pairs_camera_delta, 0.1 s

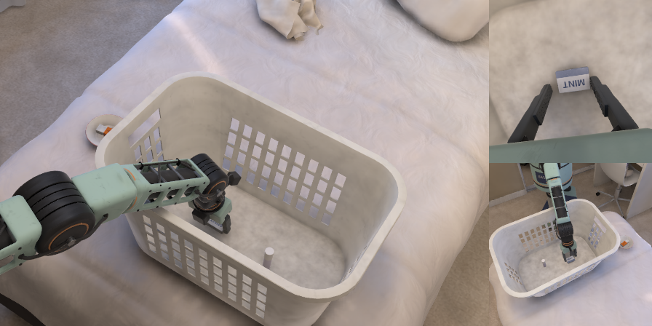R -71 136 1666, 4 46 89, 84 46 -28, 61. Camera 1423, 8 -61 -79

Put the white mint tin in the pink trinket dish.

position x=+0 y=+0 z=+1 rotation rx=-0.1 ry=-0.1 rz=+0.4
